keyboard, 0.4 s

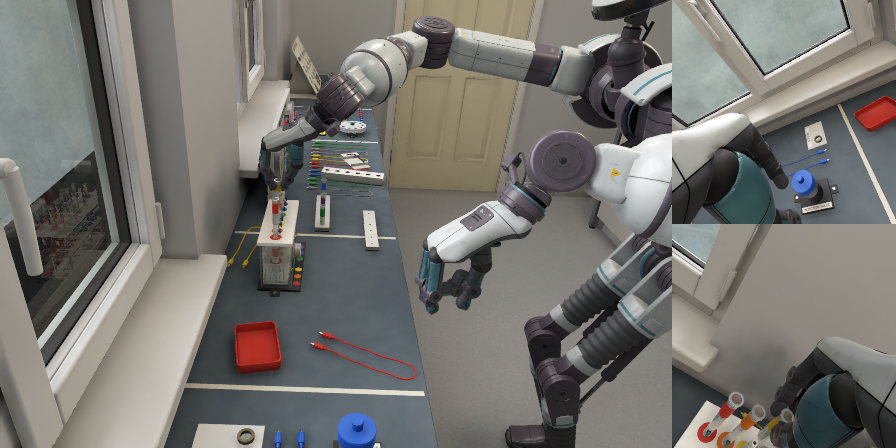R -116 517 1159, -10 99 8, -99 -10 7, 3, tips 22 45 153, 33 71 155, 9 66 154. L 188 469 636, 0 100 -1, 96 0 28, 15, tips 22 -34 153, 23 -83 155, 9 -54 93. Base. Camera 777, 2 48 88, 100 -4 0

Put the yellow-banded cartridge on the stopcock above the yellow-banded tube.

R> d2 f9 w1 k1 l1 x3 L> x1
